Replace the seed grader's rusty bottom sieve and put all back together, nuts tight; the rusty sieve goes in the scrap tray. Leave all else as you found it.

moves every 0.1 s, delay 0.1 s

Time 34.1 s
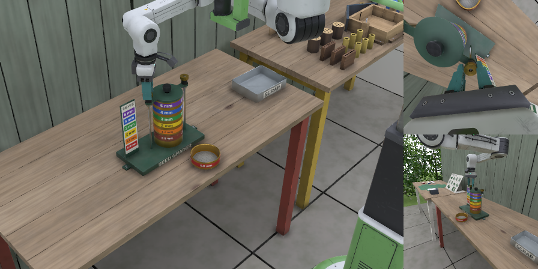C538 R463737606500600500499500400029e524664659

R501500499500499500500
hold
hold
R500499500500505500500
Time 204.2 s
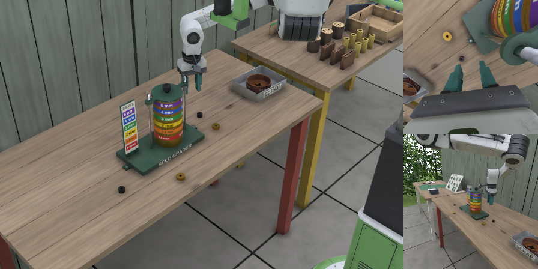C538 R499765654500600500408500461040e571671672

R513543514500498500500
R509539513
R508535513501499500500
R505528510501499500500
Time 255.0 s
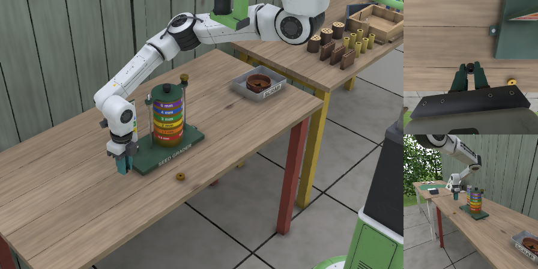C538 R446778564499600500553500585019e494683620

R515455526500481500500
R514455527500481500500
R514455528500481499500
R514456530500481499500
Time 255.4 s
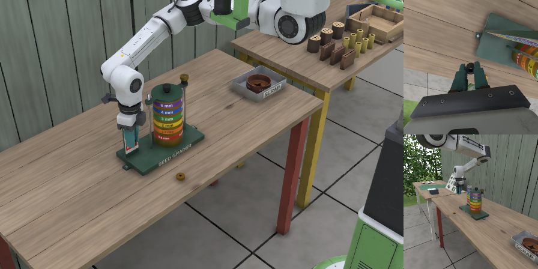C538 R452759575499600500526500597019e500669635

R513458531500481499500
R512461531500481499500
R510466530500481500500
R510471530500481500500
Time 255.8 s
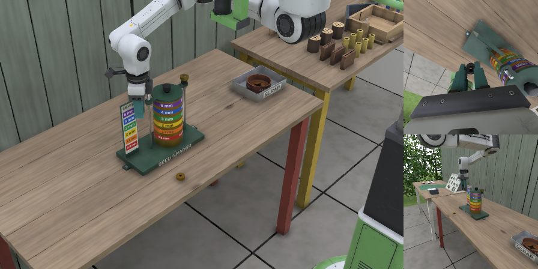C538 R458740588500600500497500600019e509656648

R508478529500482500500
R507486527500484500500
R506496523500486499500
R504504518500489500500
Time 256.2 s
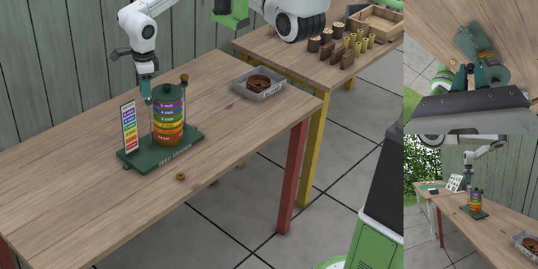C538 R461731601499600500471500596019e519649656

R502507511500493500500
R501505505500496500500
hold
R500501500
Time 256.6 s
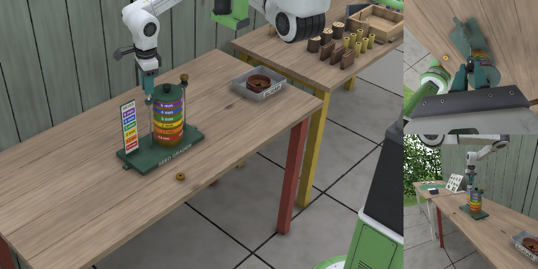C538 R463732606500600500459500591019e523650658

hold
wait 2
R501500500
R501501500
R501503500
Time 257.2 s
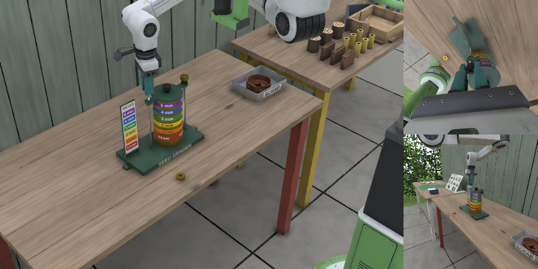C538 R463733606500600500459500591019e523650658

R500504500
R500504500
R500504500
R500504500
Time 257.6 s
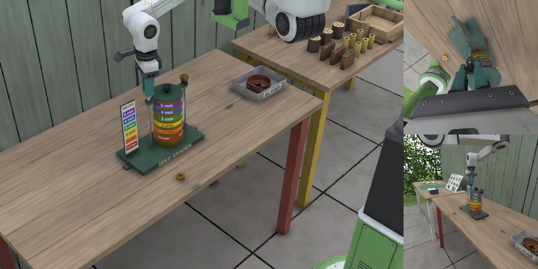C538 R463734606500600500459500591019e522651658

R500504500
R500505500
R500505500
R500504500
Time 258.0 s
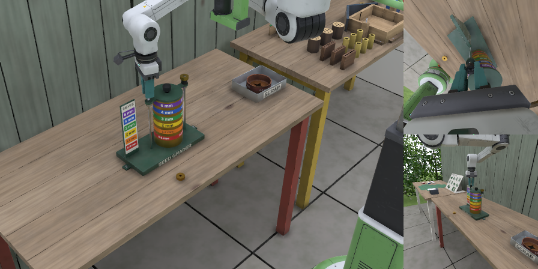C538 R463737606500600500459500591019e522653658

R500504500
R501504500
R501505500
R500505500
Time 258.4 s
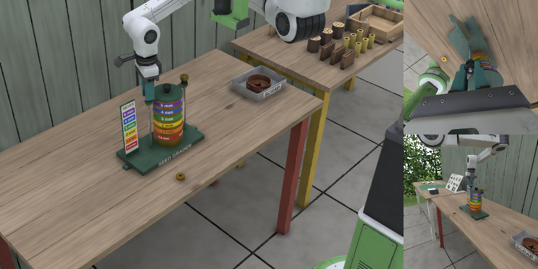C538 R463739606500600500459500591019e522654658

R500504500
R500504500
R500504500
R500503500
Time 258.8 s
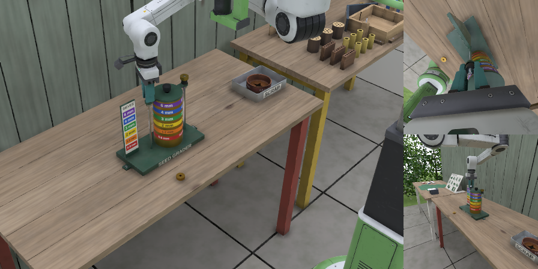C538 R463741606500600500459500591019e522655658

hold
hold
R500500500
hold
hold
hold
R500500500500500500518
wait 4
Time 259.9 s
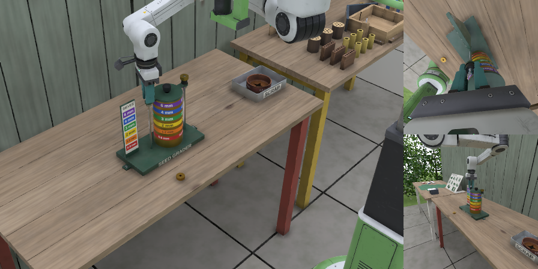C538 R463741606500600500459500591021e522655658

hold
hold
hold
R500496500500499500500
R501489500500496500500
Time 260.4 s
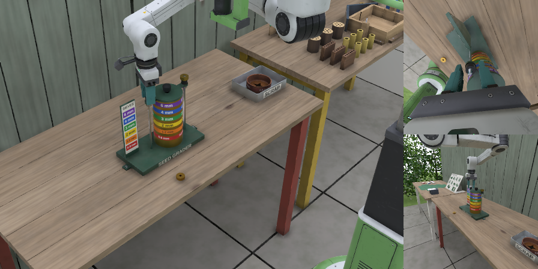C538 R463741606500600500459500591037e522655658

R504482502501492500500
R511480507501489500500
R519482507500487500500
R524490500499484500500
